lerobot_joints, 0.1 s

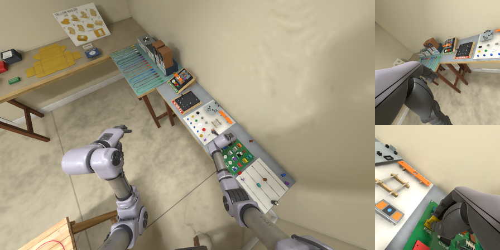R joints 12 -4 57 -48 -55 82, 511 -325 47, 4 -6 -100, 52 -85 8, 2, tips 15 38 124, 21 55 125, 5 55 125, -12 42 57, -28 40 52. L joints 8 -1 139 2 -106 -9, 427 265 373, 7 6 -100, -99 15 -5, 96, tips 15 12 123, 26 -105 124, 5 -106 125, -16 -106 122, -40 -102 103. Torso joints 738. Base. Head -6 64. Camera 221 -6 930, 43 -4 -90, -10 -100 0
{"right_j1.pos": 11.9, "right_j2.pos": -3.7, "right_j3.pos": 57.2, "right_j4.pos": -48.4, "right_j5.pos": -54.9, "right_j6.pos": 82.4, "right_grip.pos": 3, "right_thumb_x.pos": 14.7, "right_thumb_y.pos": 37.8, "right_thumb_z.pos": 123.5, "right_index_x.pos": 21.2, "right_index_y.pos": 55.4, "right_index_z.pos": 125.3, "right_middle_x.pos": 5.0, "right_middle_y.pos": 55.0, "right_middle_z.pos": 125.2, "right_ring_x.pos": -11.7, "right_ring_y.pos": 42.4, "right_ring_z.pos": 56.7, "right_little_x.pos": -27.7, "right_little_y.pos": 40.0, "right_little_z.pos": 51.5, "left_j1.pos": 7.9, "left_j2.pos": -0.9, "left_j3.pos": 138.8, "left_j4.pos": 1.7, "left_j5.pos": -106.4, "left_j6.pos": -9.2, "left_grip.pos": 100, "left_thumb_x.pos": 15.0, "left_thumb_y.pos": 12.2, "left_thumb_z.pos": 123.0, "left_index_x.pos": 25.9, "left_index_y.pos": -105.4, "left_index_z.pos": 124.4, "left_middle_x.pos": 5.0, "left_middle_y.pos": -106.2, "left_middle_z.pos": 125.3, "left_ring_x.pos": -16.1, "left_ring_y.pos": -106.3, "left_ring_z.pos": 121.7, "left_little_x.pos": -39.7, "left_little_y.pos": -101.9, "left_little_z.pos": 103.2, "t1.pos": 738.0, "forward.pos": 0.0, "left.pos": 0.0, "turn_left.pos": 0.0, "pan.pos": -5.7, "tilt.pos": 64.3}

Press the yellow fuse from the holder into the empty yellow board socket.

{"right_j1.pos": 12.1, "right_j2.pos": -3.6, "right_j3.pos": 56.3, "right_j4.pos": -48.7, "right_j5.pos": -54.4, "right_j6.pos": 83.1, "right_grip.pos": 0, "right_thumb_x.pos": 23.7, "right_thumb_y.pos": 86.0, "right_thumb_z.pos": 89.8, "right_index_x.pos": 19.2, "right_index_y.pos": 26.4, "right_index_z.pos": 109.4, "right_middle_x.pos": 5.0, "right_middle_y.pos": 29.1, "right_middle_z.pos": 108.4, "right_ring_x.pos": -11.5, "right_ring_y.pos": 42.1, "right_ring_z.pos": 56.5, "right_little_x.pos": -27.7, "right_little_y.pos": 40.0, "right_little_z.pos": 51.8, "left_j1.pos": 7.9, "left_j2.pos": -0.9, "left_j3.pos": 138.8, "left_j4.pos": 1.8, "left_j5.pos": -106.4, "left_j6.pos": -9.2, "left_grip.pos": 100, "left_thumb_x.pos": 15.0, "left_thumb_y.pos": 11.9, "left_thumb_z.pos": 123.1, "left_index_x.pos": 25.9, "left_index_y.pos": -105.4, "left_index_z.pos": 124.4, "left_middle_x.pos": 5.0, "left_middle_y.pos": -106.2, "left_middle_z.pos": 125.3, "left_ring_x.pos": -16.1, "left_ring_y.pos": -106.3, "left_ring_z.pos": 121.7, "left_little_x.pos": -39.5, "left_little_y.pos": -102.2, "left_little_z.pos": 103.5, "t1.pos": 738.0, "forward.pos": 0.1, "left.pos": 0.0, "turn_left.pos": 0.0, "pan.pos": -5.7, "tilt.pos": 64.3}
